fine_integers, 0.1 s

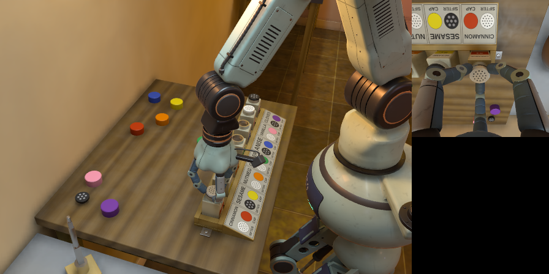R 338 138 944, -1 0 -100, 71 70 0, 28, tips 0 -23 146, 18 10 146, -20 11 146. Base. Camera 351 749 1570, 1 -79 -61, -100 -5 4
33793,13843,94430,-12043,-28949,20,2816,0,-2298,14577,1801,1014,14624,-1977,1092,14578,0,0,0

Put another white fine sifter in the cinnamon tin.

33794,13843,93530,-12036,-28951,24,1327,0,-813,13962,-119,-170,13595,-73,0,13584,-21,-6,0
